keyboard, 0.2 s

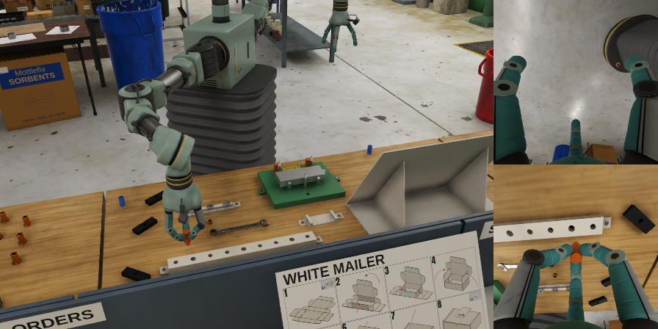R -170 693 825, 0 100 1, -94 0 35, 13, tips 0 -13 146, 12 7 147, -13 8 146. L 393 553 1936, 0 100 0, -35 0 -94, 142, tips 0 82 147, 71 -41 147, -71 -41 147. Base. Camera 788, -2 52 86, 100 3 0

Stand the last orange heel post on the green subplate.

R> d34 r4 w27 e5 x12
